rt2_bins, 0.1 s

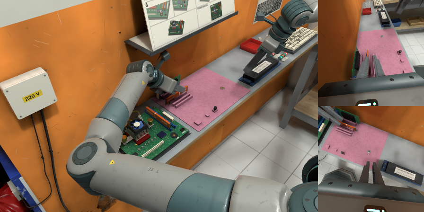R 507 -336 977, 38 9 -92, 24 -97 0, 12. L 660 -103 921, 4 -75 -66, -100 -6 1, 18. Base. Camera 122 486 1533, 56 -50 -66, -68 -73 -2

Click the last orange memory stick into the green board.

0 127 126 128 128 128 128 231 130 128 127 128 128 128 218 128 128 128
